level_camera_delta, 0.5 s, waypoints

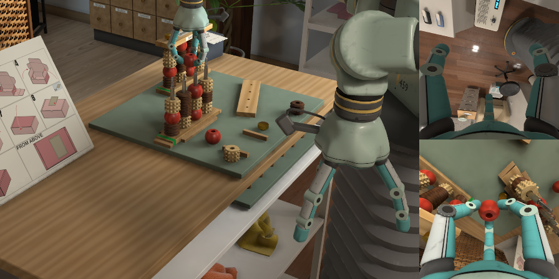R -30 672 1695, 0 100 0, -27 0 -96, 33, tips 0 -25 145, 21 12 146, -21 12 145. L 199 516 760, 0 100 0, -19 0 98, 142, tips 0 82 147, 71 -41 147, -71 -41 147. Base. Camera 826, 2 48 88, 100 -3 0

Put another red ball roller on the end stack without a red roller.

R542433432500472500485t500518492i478488488m521488488 L500500500 B500500500
